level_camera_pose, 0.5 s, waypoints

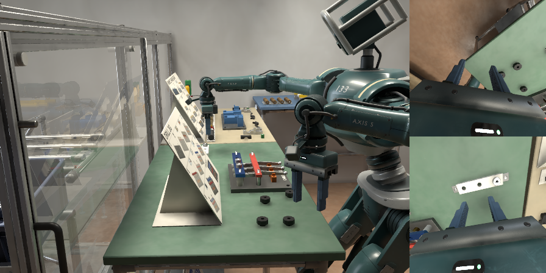R 2 388 1686, 1 100 0, 2 0 100, 46. L 224 359 818, 0 100 0, -60 0 80, 56. Base. Camera 493, -1 24 97, 100 4 0
R501597671501600500502500600046 L556590454500600500440500580056 B500500500

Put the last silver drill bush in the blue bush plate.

R497603686499600500503500600046
